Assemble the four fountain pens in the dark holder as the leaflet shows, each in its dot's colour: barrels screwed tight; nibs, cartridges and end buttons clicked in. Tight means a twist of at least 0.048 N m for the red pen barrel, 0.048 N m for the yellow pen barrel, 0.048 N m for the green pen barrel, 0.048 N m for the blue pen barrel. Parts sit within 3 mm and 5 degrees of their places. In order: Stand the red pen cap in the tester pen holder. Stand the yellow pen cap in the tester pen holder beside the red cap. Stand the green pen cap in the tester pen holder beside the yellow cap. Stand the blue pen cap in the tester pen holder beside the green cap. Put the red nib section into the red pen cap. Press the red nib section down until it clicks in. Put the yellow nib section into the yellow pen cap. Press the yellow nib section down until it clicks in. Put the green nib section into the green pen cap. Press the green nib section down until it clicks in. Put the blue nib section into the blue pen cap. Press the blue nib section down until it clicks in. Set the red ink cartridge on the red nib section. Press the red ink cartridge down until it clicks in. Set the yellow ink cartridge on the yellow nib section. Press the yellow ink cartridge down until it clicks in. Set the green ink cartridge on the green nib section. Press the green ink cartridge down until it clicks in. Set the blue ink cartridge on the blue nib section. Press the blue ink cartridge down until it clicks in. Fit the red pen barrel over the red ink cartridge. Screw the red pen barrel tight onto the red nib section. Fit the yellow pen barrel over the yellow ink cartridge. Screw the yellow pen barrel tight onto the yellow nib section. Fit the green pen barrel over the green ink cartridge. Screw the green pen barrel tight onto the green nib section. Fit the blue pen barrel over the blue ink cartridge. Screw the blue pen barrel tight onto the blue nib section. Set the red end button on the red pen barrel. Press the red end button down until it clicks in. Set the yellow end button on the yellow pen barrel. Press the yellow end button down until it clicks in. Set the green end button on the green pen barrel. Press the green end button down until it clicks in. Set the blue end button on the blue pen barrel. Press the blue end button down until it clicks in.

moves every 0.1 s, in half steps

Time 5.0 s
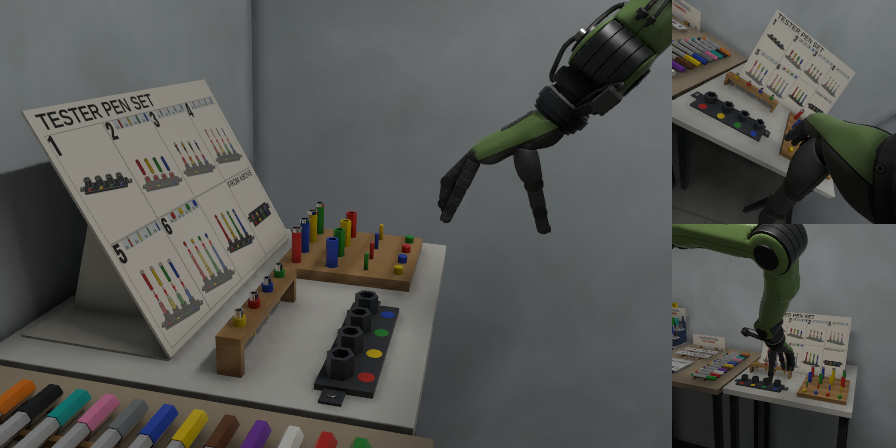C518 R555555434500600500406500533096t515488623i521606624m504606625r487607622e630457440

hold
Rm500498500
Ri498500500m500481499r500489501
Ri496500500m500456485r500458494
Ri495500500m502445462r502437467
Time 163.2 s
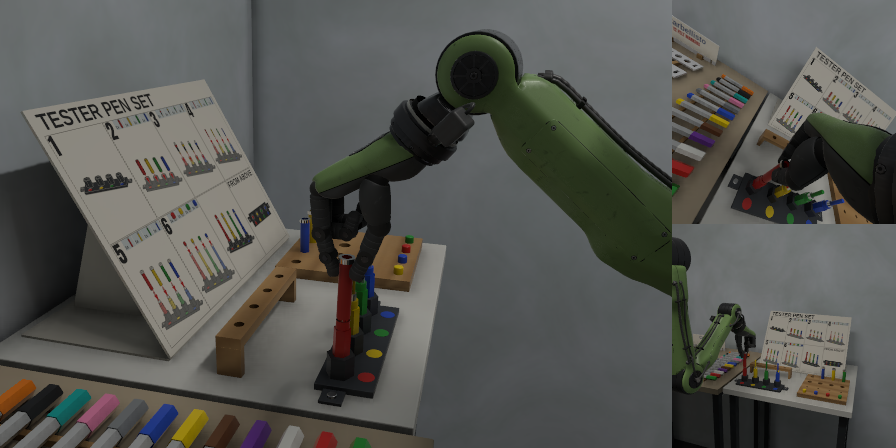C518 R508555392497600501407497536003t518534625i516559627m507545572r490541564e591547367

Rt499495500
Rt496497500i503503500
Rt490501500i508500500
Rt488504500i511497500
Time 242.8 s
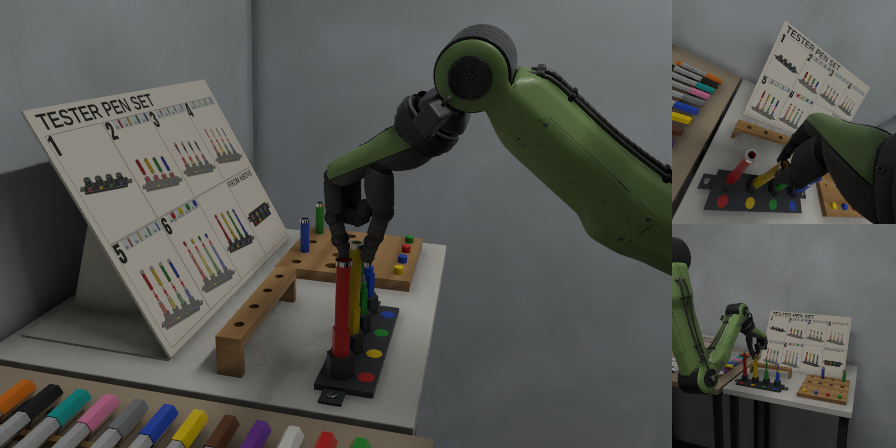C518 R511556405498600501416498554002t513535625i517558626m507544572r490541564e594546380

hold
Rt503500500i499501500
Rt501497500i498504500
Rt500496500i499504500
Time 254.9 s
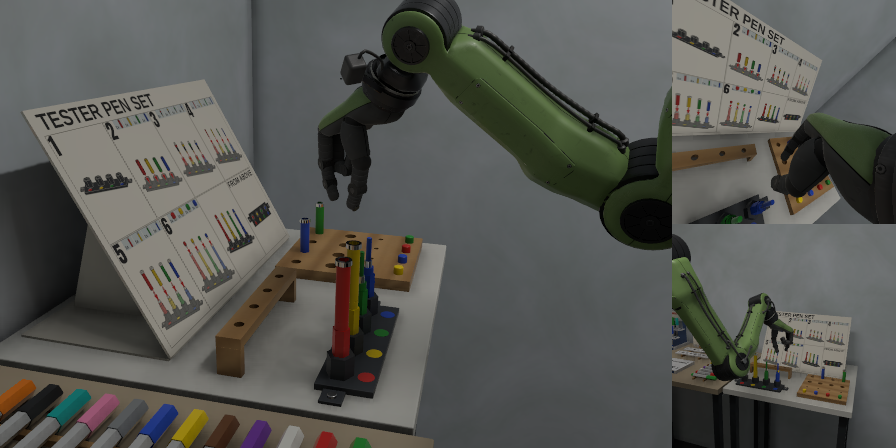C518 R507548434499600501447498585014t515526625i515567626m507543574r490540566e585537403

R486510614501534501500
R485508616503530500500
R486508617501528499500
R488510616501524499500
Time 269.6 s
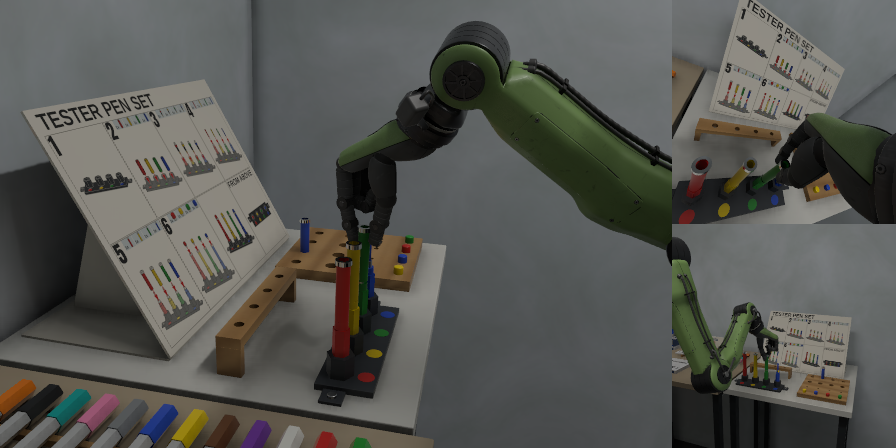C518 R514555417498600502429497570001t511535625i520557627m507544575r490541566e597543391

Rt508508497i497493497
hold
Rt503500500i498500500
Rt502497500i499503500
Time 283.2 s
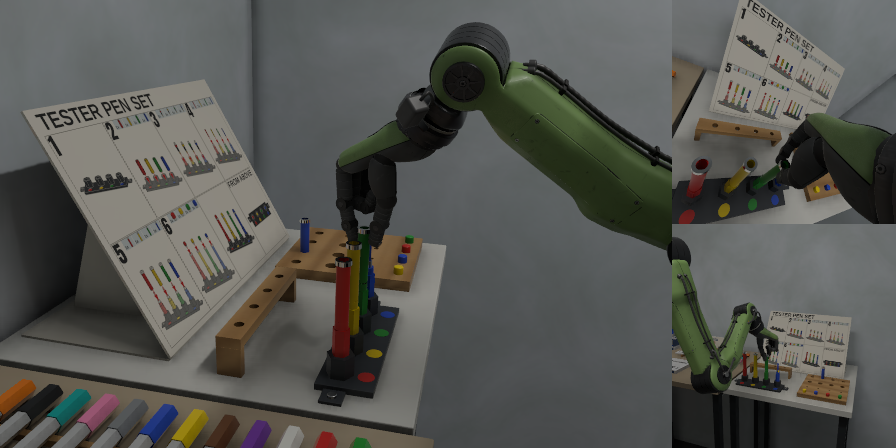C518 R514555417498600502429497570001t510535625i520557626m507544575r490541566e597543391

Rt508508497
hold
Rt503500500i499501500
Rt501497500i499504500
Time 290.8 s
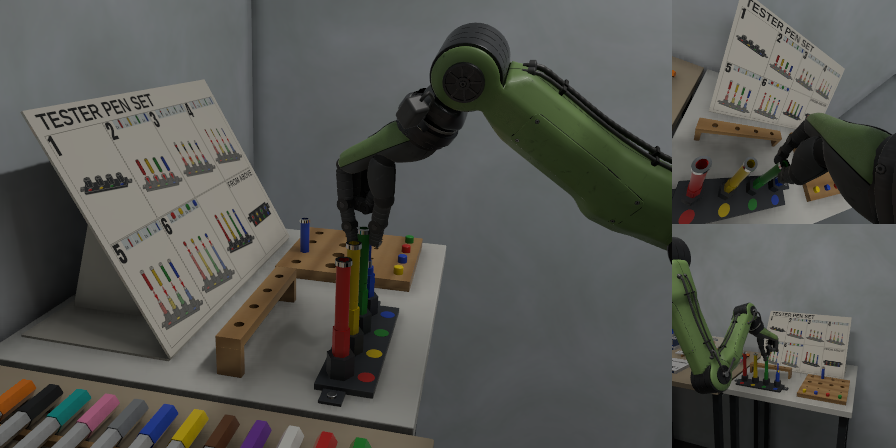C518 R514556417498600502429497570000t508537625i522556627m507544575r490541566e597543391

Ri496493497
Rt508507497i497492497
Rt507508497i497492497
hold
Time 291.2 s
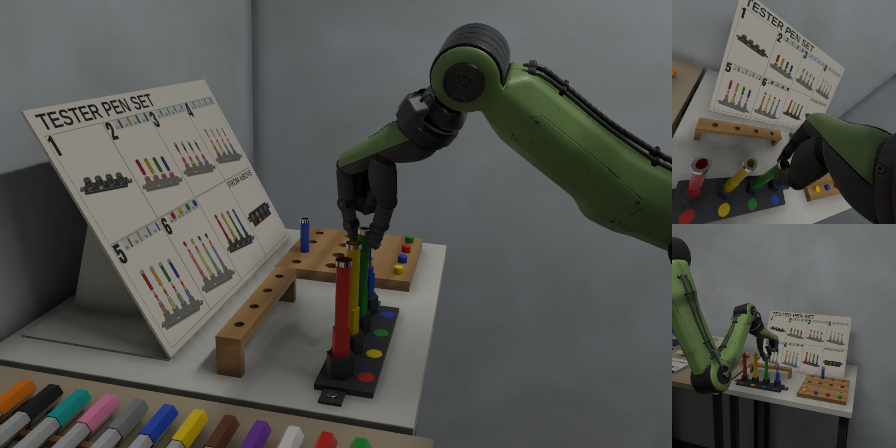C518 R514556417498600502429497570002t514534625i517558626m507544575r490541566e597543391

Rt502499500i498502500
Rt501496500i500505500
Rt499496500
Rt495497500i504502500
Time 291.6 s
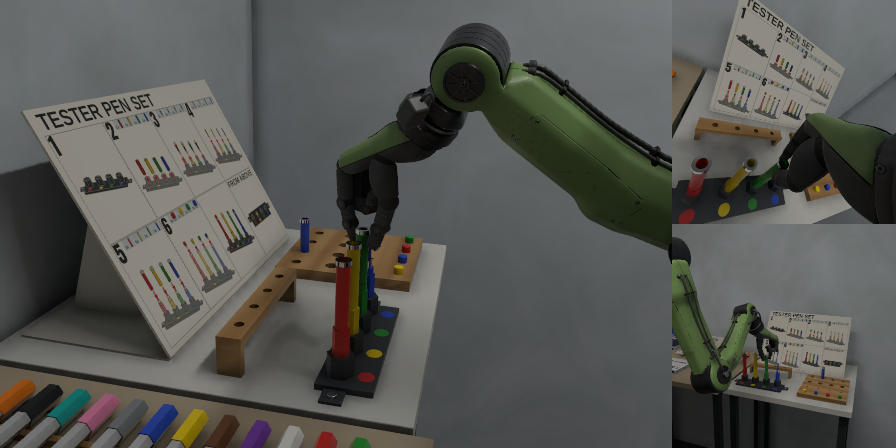C518 R514556417498600502429497570007t516531625i516562626m507544575r490541566e597543391

Rt490501500i509498500
Rt488505500i511495500
Rt492507500i508494500
Rt498507499i502494499
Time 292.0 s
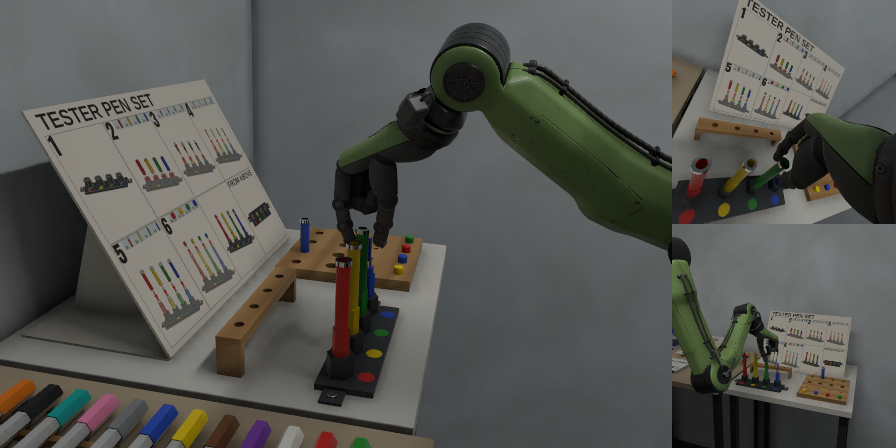C518 R514556417498600502429497570003t504534625i527559627m507544575r490541566e597543391

Rt505508499i497492498
Rt507509499i495491498
Rt508505500i496494499
hold
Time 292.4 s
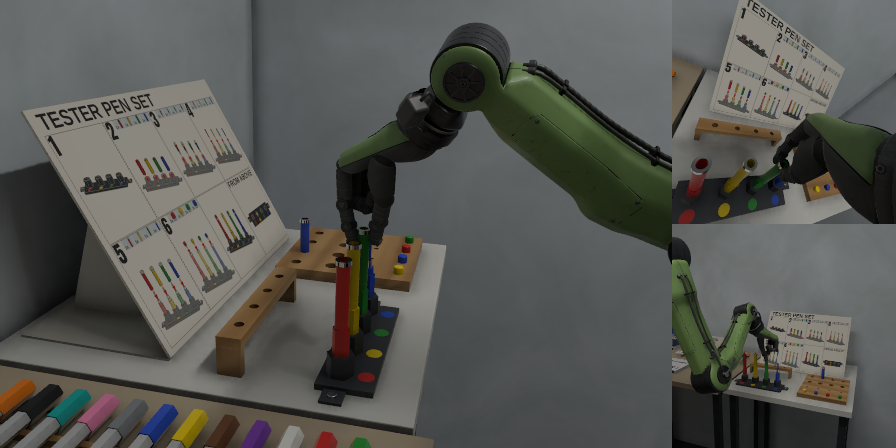C518 R514555417498600502429497570000t506539625i525555627m507544575r490541566e597543391

Ri497494497
Rt507505498i496493497
Rt508505498i496493497
Rt509506498i496493497
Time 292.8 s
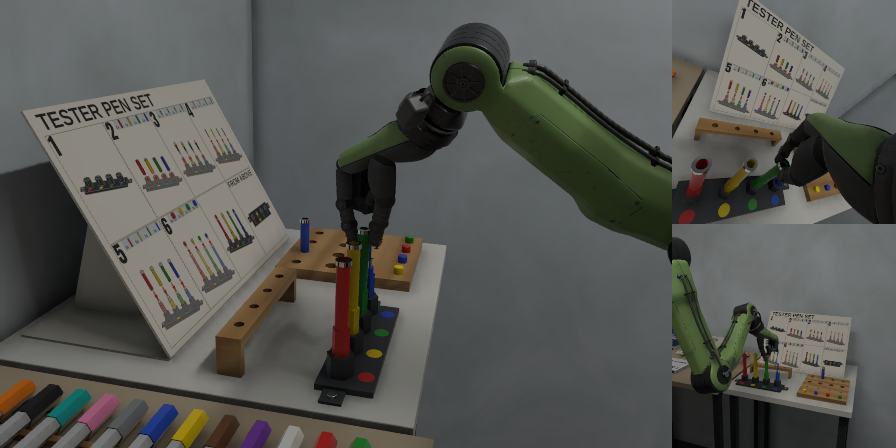C518 R514556417498600502429497570000t509536625i521557627m507544575r490541566e597543391

Rt509507498i496493497
hold
Rt507509497
Rt502499500i498500500
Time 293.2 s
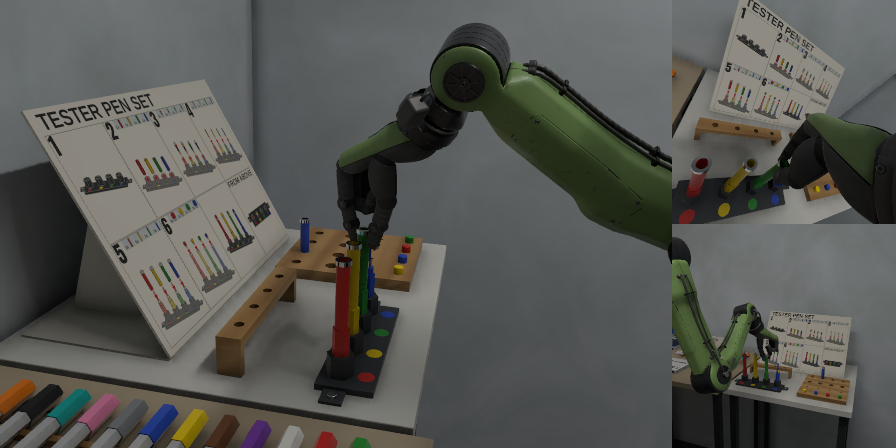C518 R514556417498600502429497570002t515534625i517559626m507544575r490541566e597543391

Rt501496500i498503500
Rt500496500i499504500
Rt497497500i502503500
R500500500t492500500i507501500
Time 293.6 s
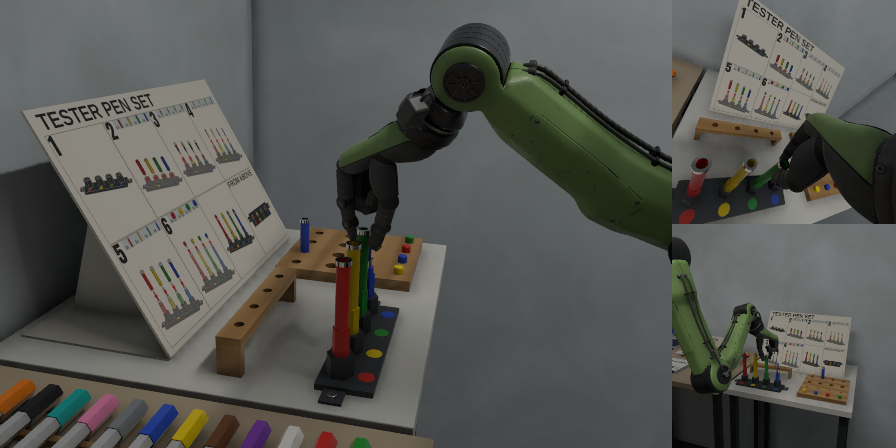C518 R514556417498600502429497570008t515530625i516562626m507544575r490541566e597543391

Rt489503500i511497500
Rt489506500i510495500
Rt495507499i505494499
Rt502508499i499492499
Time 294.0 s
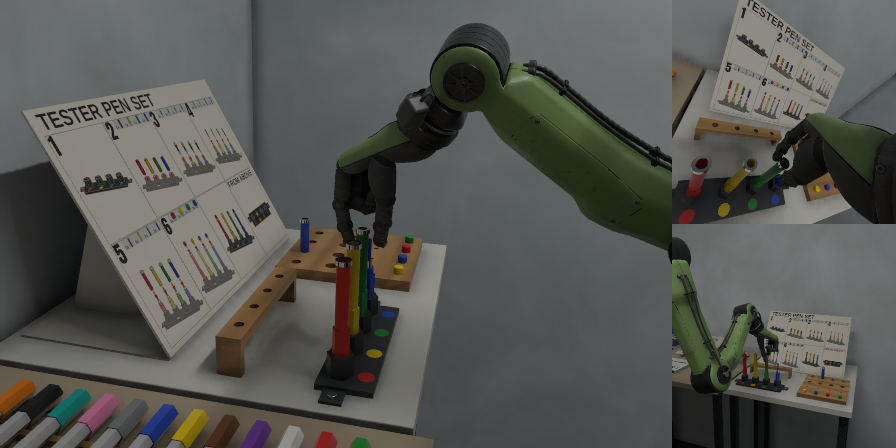C518 R514556417498600502429497570001t503535625i528558626m507544575r490541566e597543391

Rt507509499i495491498
Rt508505500
hold
Rt507505499i497494498
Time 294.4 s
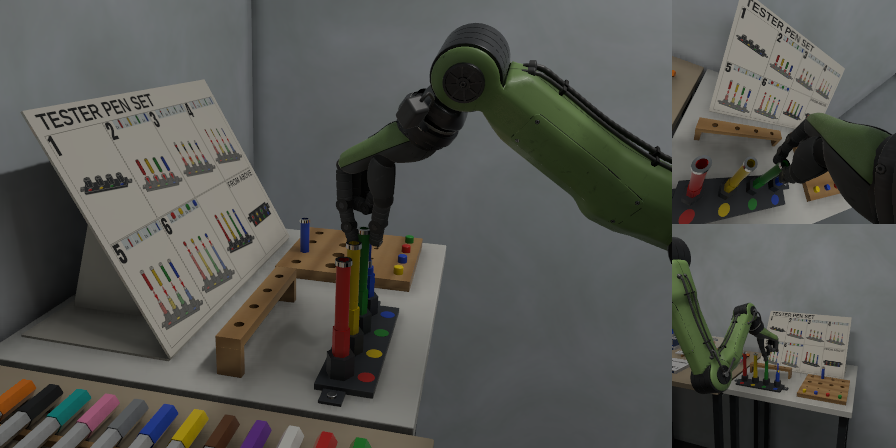C518 R514556417498600502429497570000t507538625i524555626m507544575r490541566e597543391

Rt507505499i496494498
Rt508505498i496494497
Rt509506498i496494497
Ri496493497
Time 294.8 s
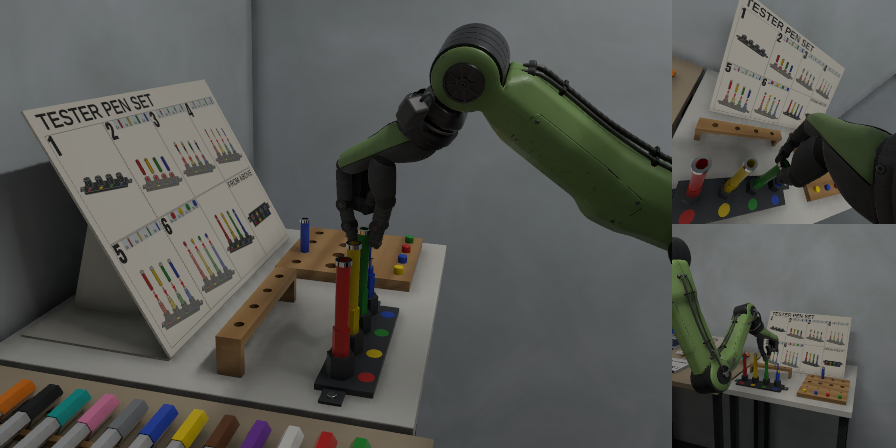C518 R514556417498600502429497570001t511535625i521557626m507544575r490541566e598543391

Rt507508497
Rt506508497
Rt503500500i498500500
Rt502498500i498502500
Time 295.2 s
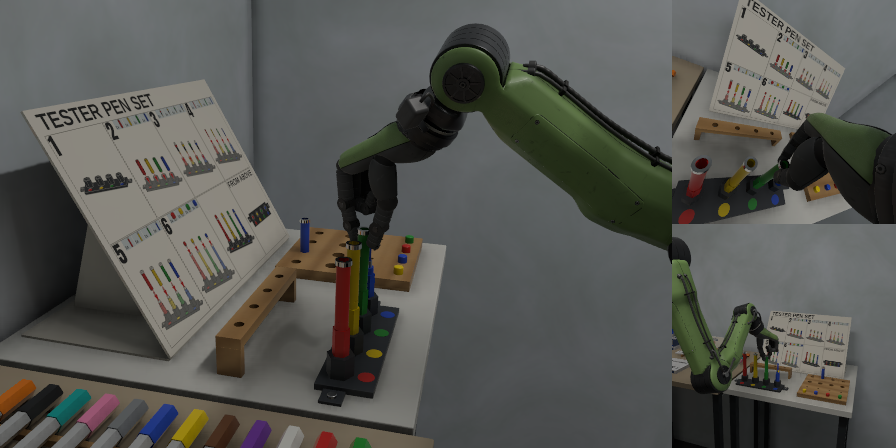C518 R514556417498600502429497570003t514534625i517559626m507544575r490541566e598543391

Rt502496500i498505500
Rt500497500i501503500
Rt495498500i505502500
Rt490502500i510498500
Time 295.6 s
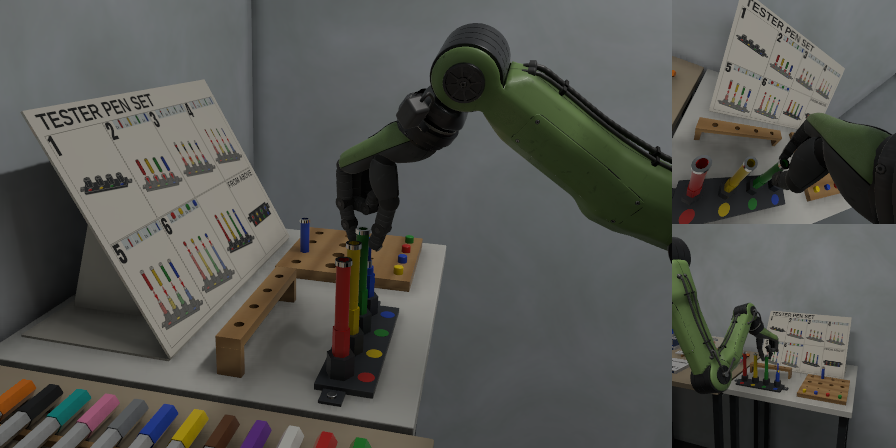C518 R514556417498600502429497570008t514530625i517563627m507544575r490541566e597543391

Rt488505500i511495500
Rt493507499i507494499
Rt500508499i501493499
Rt505509499i496491498
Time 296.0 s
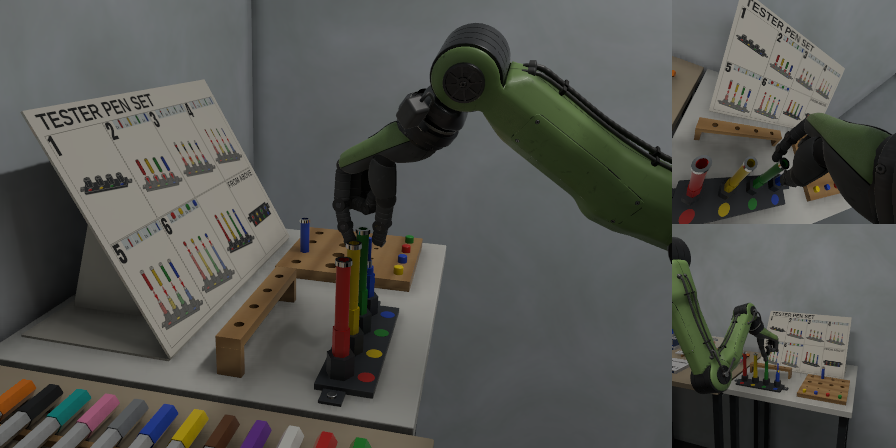C518 R514556417498600502429497570000t504537625i527556626m507544575r490541566e597543391

Rt507508499i495491498
Rt507505500i496494499
Rt508504499i497494498
Ri497494497
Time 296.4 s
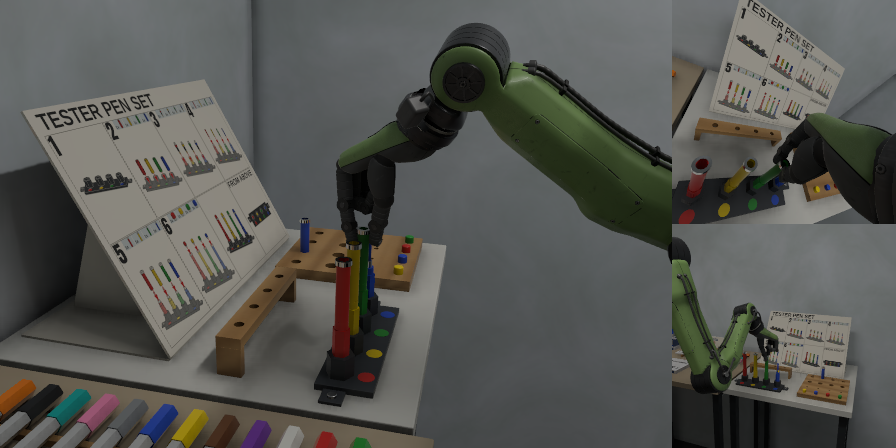C518 R514556417498600502429497570000t507538625i524556627m507544575r490541566e597543391

Rt508505499i496494497
Rt508505498i495494497
Rt509506498i495493497
hold
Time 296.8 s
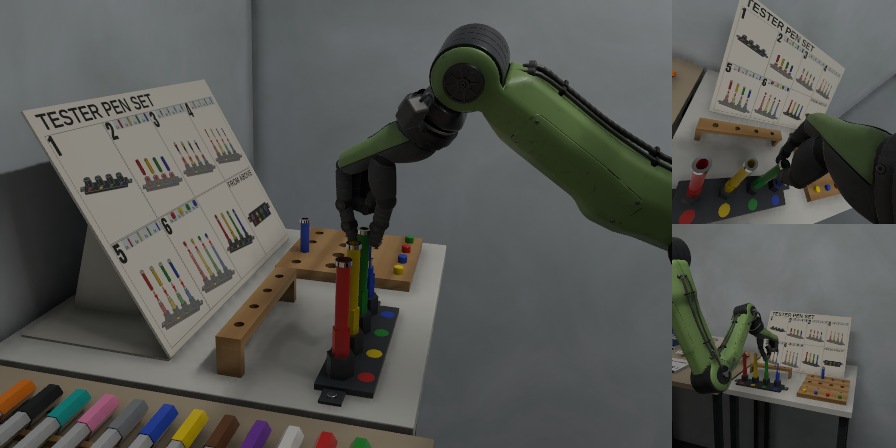C518 R514556417498600502428497570000t509536625i519557626m507544575r490541566e597543391

Rt509507498i497492498
Rt509508498
Rt506498500i498502500
Rt504495500i499505500
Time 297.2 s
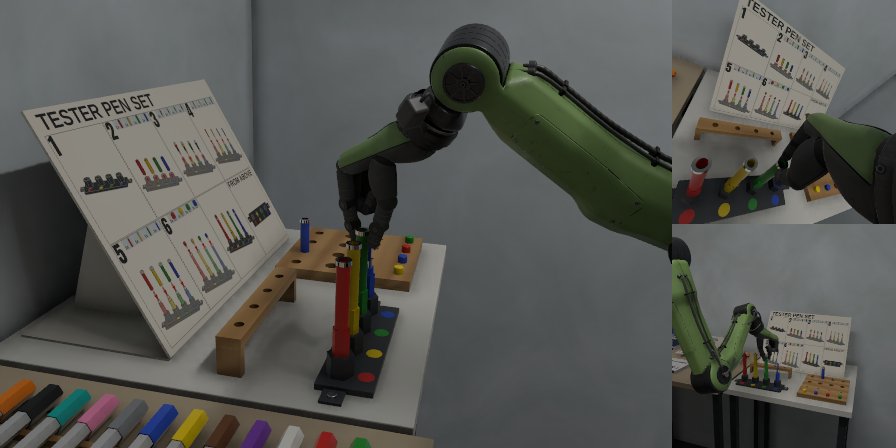C518 R514556417498600502428497570002t514535625i516558627m507544575r490541566e598543391

Rt503495500
Rt497497500i503503500
Rt491500500i508499500
Rt488504500i511496500
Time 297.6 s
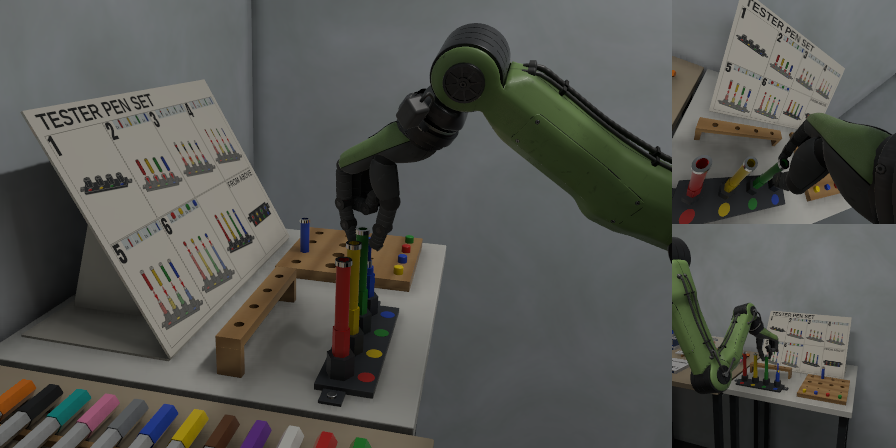C518 R514556417498600502429497570008t512530625i519562627m507544575r490541566e598543391

Rt490506500i510495500
Rt497507500i504494499
Rt503508499i498492498
Rt508509499i495490498
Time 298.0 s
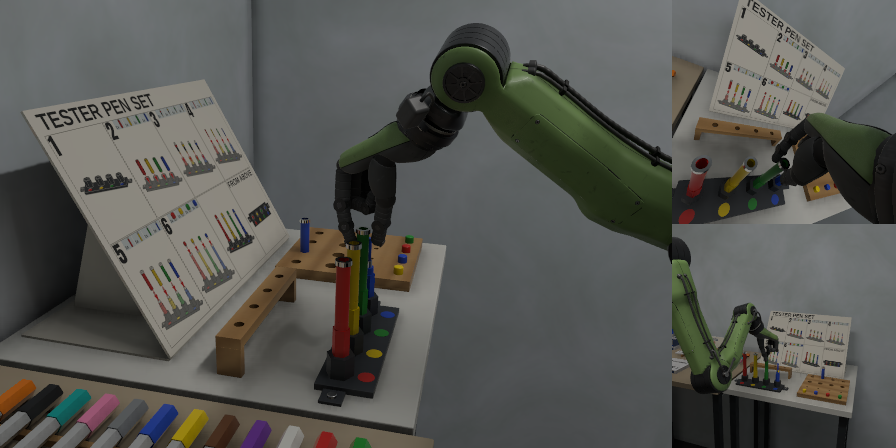C518 R514556417498600502429497570000t505538625i527555626m507544575r490541566e597543391

Rt508505500i496494499
hold
Rt507505499i497495497
Ri496495497
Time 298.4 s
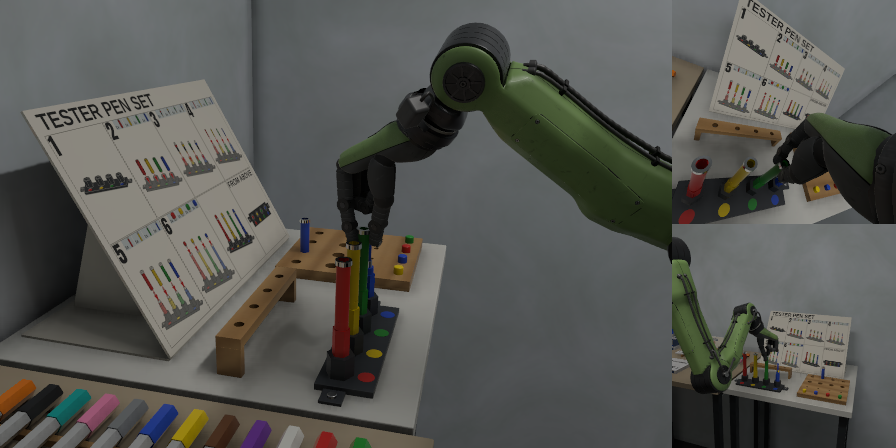C518 R514556417498600502429497570000t507538625i524555627m507544575r490541566e597543391

Rt508505498i495494497
Rt509505498i495494498
Rt509506498i496494498
Rt509507498i497493498
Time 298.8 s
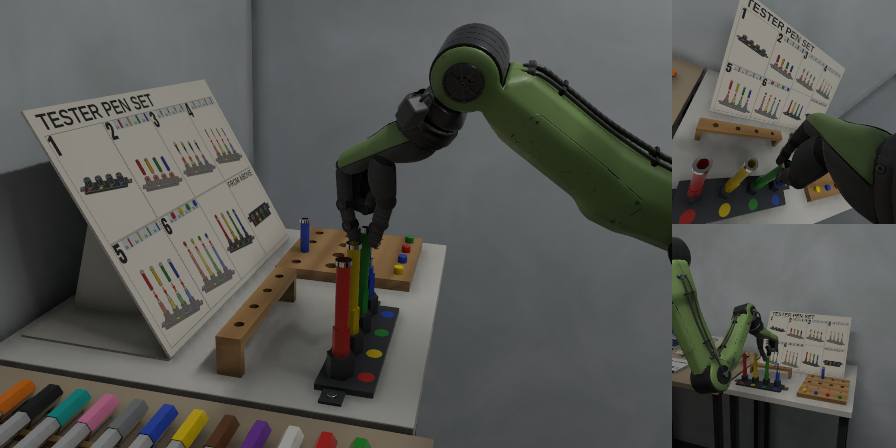C518 R514556417498600502428497570000t513536625i519556626m507544575r490541566e597543391

Rt506507498
Rt501505498i499494498
Rt499500499i499500499
Rt499493500i498506500
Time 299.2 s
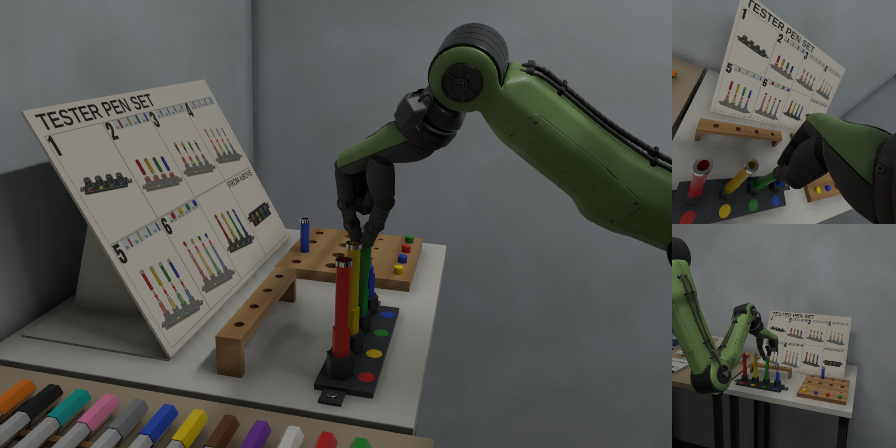C518 R513556417498600502428497570000t517538624i516556626m507544575r490541566e597543391

Rt500492501i499508501
Rt500493501
Rt499497501
hold
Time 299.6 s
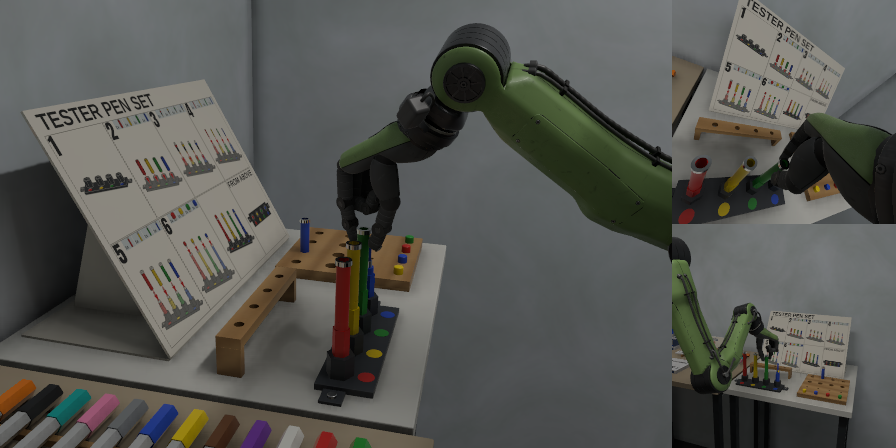C518 R514556417498600502429497570009t517530625i515563627m507544575r490541566e598543391

Ri501500500
Ri500500499
R500500500t499500499m500499500r500499500
Ri499501499m499499500
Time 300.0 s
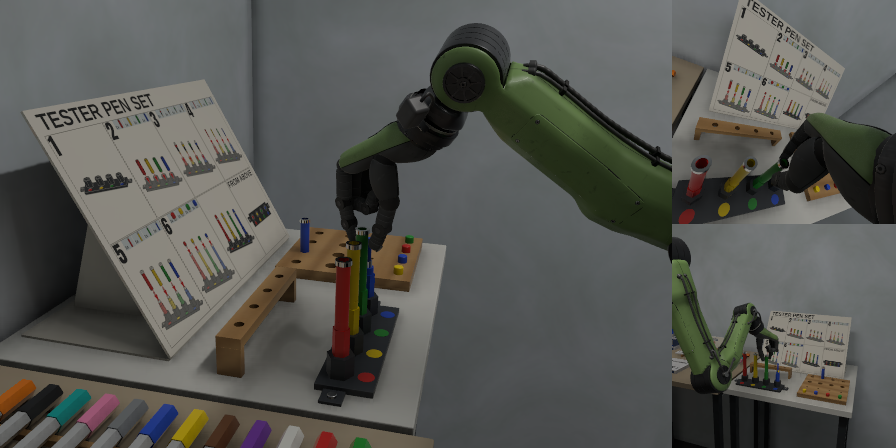C518 R514556417498600502429497570009t516530625i516563626m507544575r490541566e598543391

hold
hold
hold
hold
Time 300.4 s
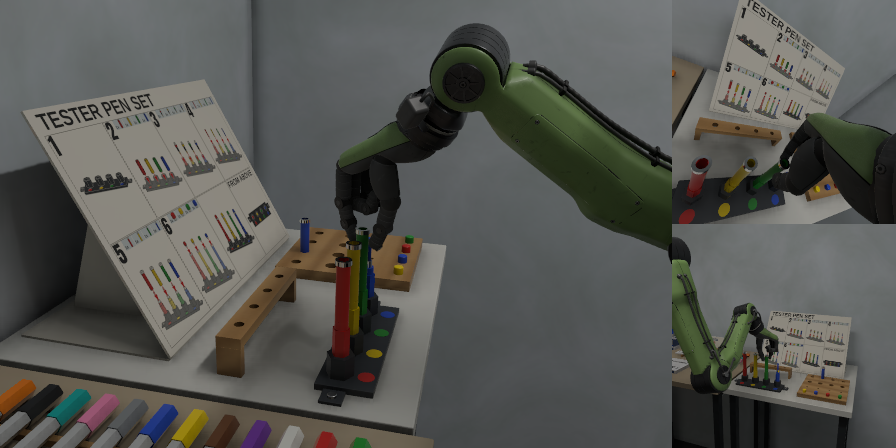C518 R514556417498600502429497570009t515530624i515563625m506544575r490540566e597543391

R500478500500504500500t500497500i500504500
R499456501500506500500t500496500i500505500
R495454510500508500500
R494468522500512500500
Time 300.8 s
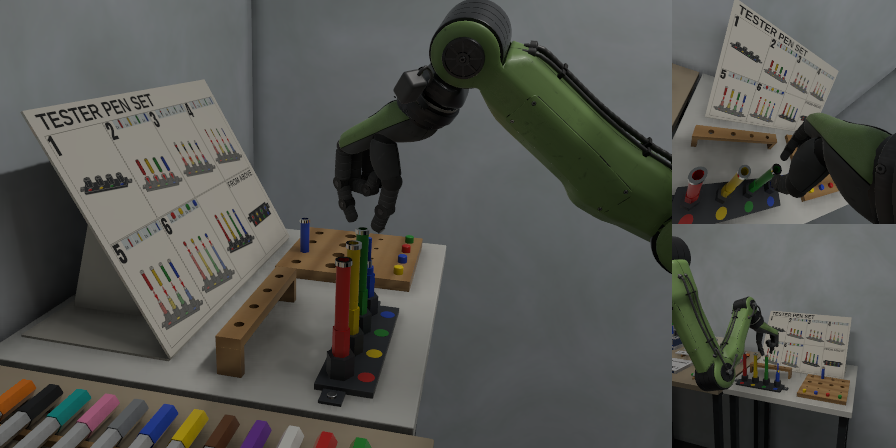C518 R513549417498600502431497572014t515526624i516567625m506544575r490540566e594542393

R484484548500520500500
R475496573500526500500
R467506594500528500500
R464512605500530500500
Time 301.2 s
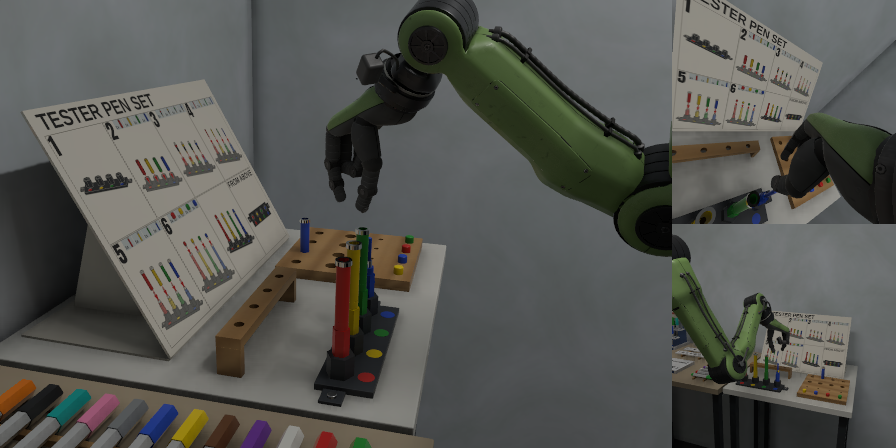C518 R509548431498600502444497583015t515526624i515568625m506544575r490540566e587538401

R464514611500528500500
R465514612501524499500
R465516612503520500500
R466520611501516501500
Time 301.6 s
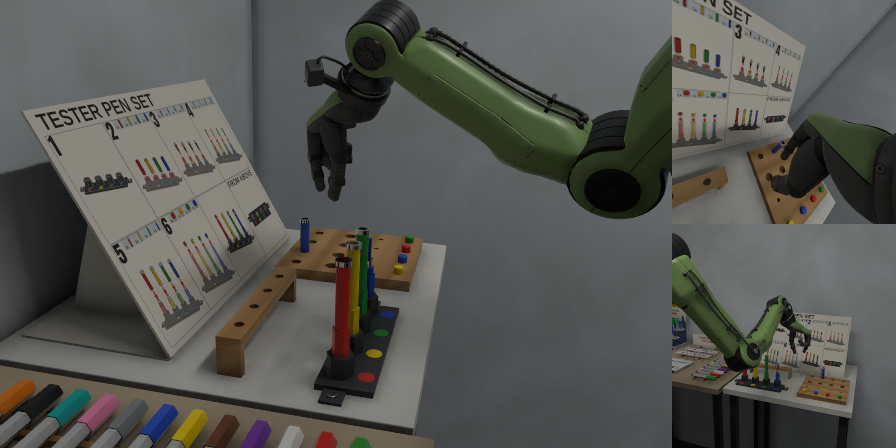C518 R501551453499600502459498591015t515526624i515568625m506544575r490540566e578531410

R467528608501512501500
R467538602
R475552581
R482564557501496501500
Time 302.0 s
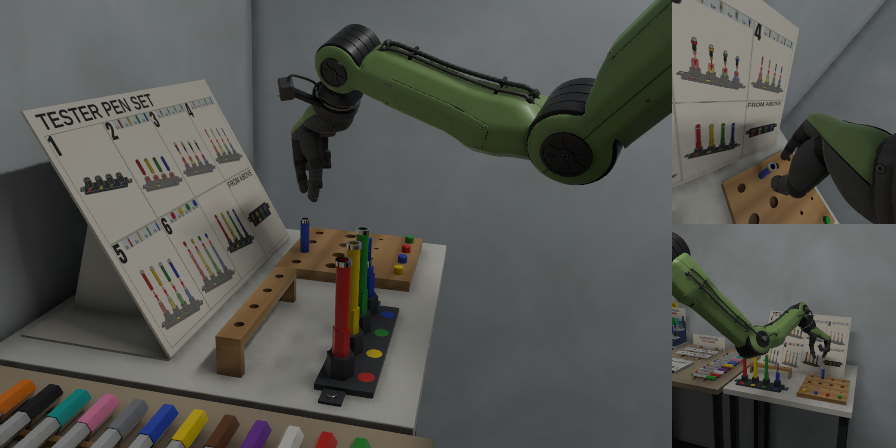C518 R494559473499600502464498593015t515526624i515568625m506544575r490540566e569524415

R493566528501494501500
R498556510501492501500
R503544500
R501530499500496500500
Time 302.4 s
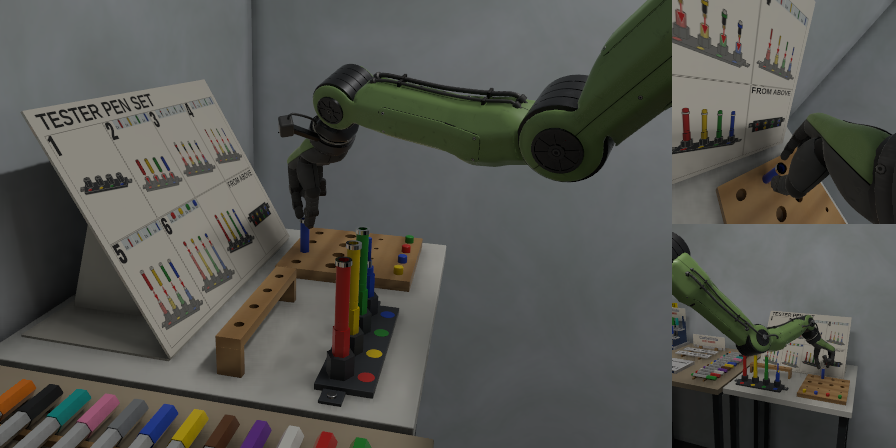C518 R493570477499600502461498592015t515526624i515568625m506544575r490540566e567524414

R501516499500498500500
hold
hold
hold
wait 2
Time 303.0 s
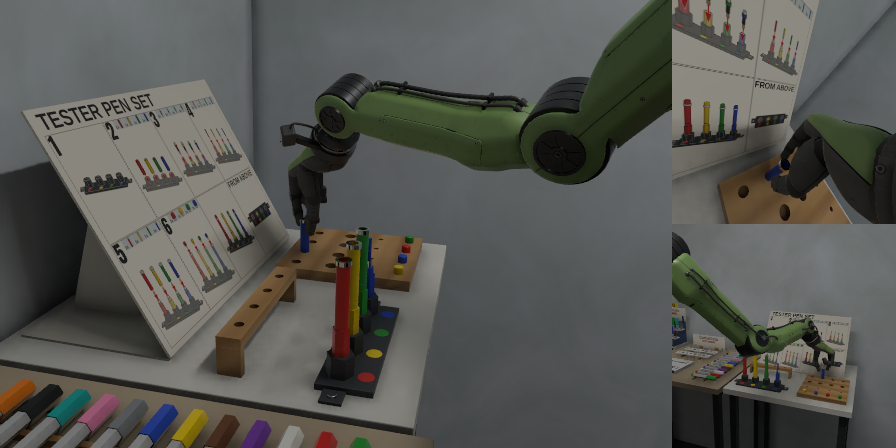C518 R494572477499600502460498592015t515526624i515568625m506544575r490540566e567524414

hold
Rt500505500i500496500
hold
Rt500505500i500496500
Rt500504500i500496500
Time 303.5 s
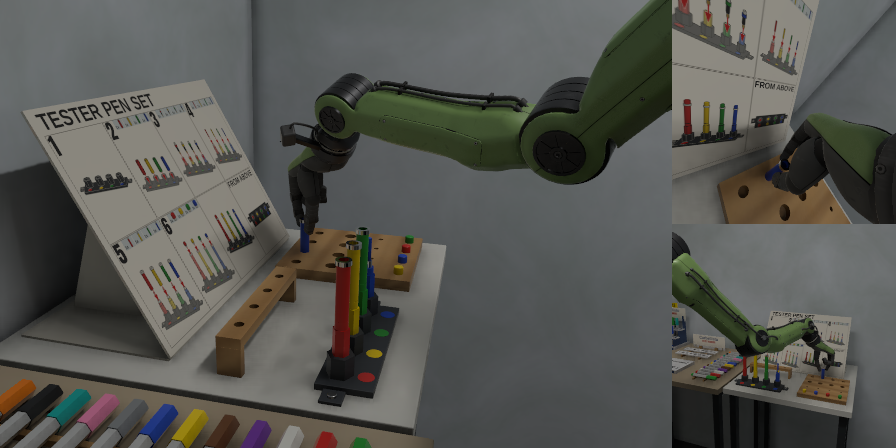C518 R494572477499600502460498592008t515531624i516564625m506543574r490540566e567524414

Rt500504500i500496500
Rt500504500i500495500
Rt500504500i500495500
Rt500501500i500499500
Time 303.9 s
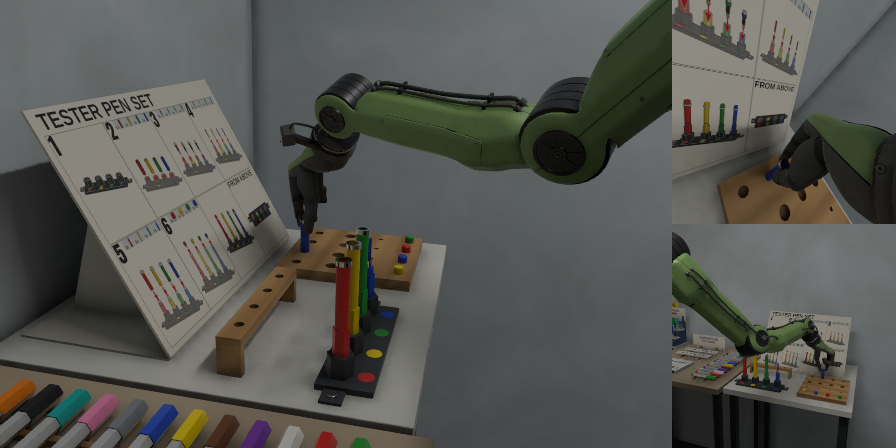C518 R494572477499600502460498592003t515534625i515560626m506543574r490540566e567524414

Rt501505498i501495498m500500498r500500499
Rt500507497i501493497m500500497r500500497
Rt500508498i501492498
Rm500500497r500500497
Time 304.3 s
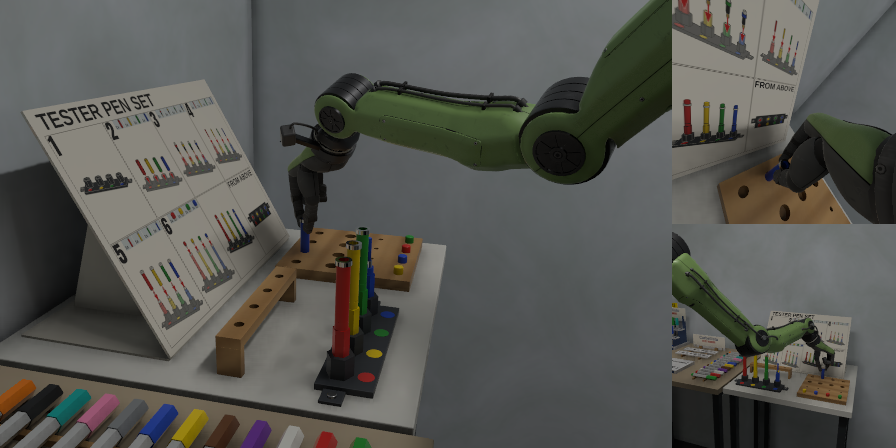C518 R494572477499600502460498592002t515534624i516559625m506544572r490541563e567524414

Ri501493498m500500497r500500497
Rt501508498m500500497r500500497
hold
R500494500m500500497r500500497
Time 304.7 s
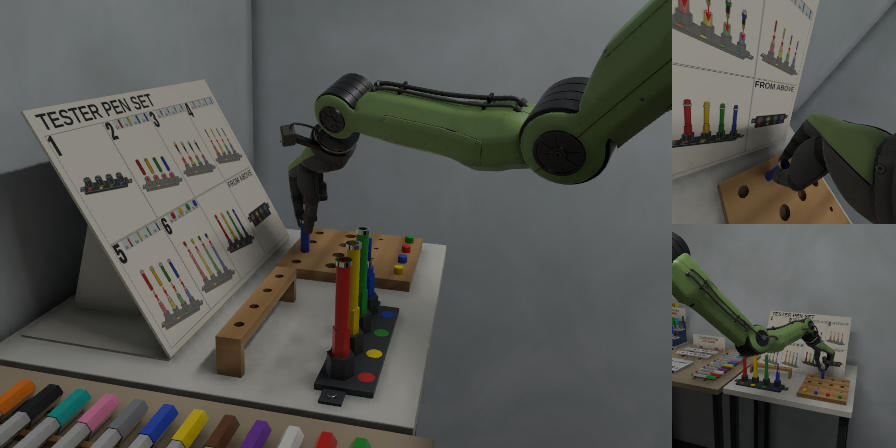C518 R494572477499600502460498592002t515534625i516559625m506544569r490541560e567524414

R500484500500502500500
R500470500500504500500
R500458497500504500500m500500497r500501499
R505444490500506500500
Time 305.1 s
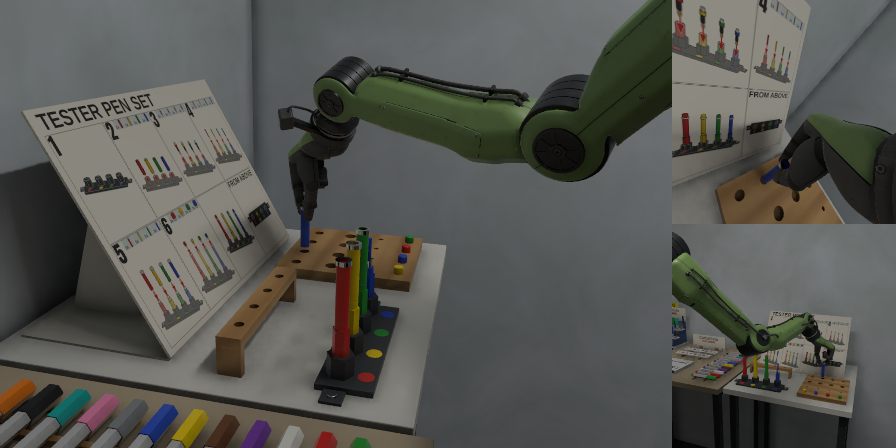C518 R494566476499600502462498593002t515535625i516559625m506544565r490541558e568524414

R511428476500508500500
R521422458500508500500
R529424437500506500500
R537438422
